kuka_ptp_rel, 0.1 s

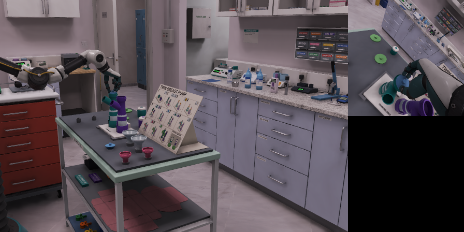R joints 46 41 63 33 -75 -3, 574 -574 246, 3 3 -100, 97 -26 2, 28, tips 15 26 124, 24 69 125, 6 69 125, -10 40 59, -22 41 53. Torso joints 427. Base. Camera -964 -1844 613, 84 47 -26, 49 -87 0

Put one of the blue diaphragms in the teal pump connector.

PTP_REL {A1 0.08, A2 0.35, A3 0.57, A4 0.25, A5 -0.64, A6 0.19}
GRIP(29.5)
